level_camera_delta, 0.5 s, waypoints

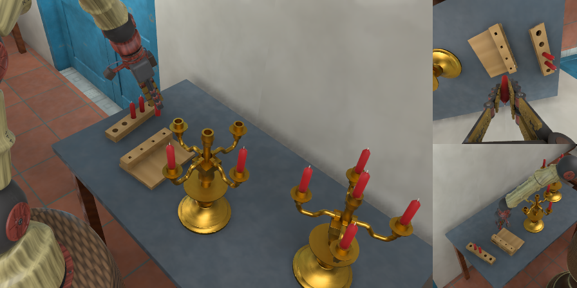R -146 750 951, 27 95 15, -49 0 87, 17. Base. Camera 1700, 3 70 72, 100 -4 0

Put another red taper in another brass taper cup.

R636411399499500499483 B500500500
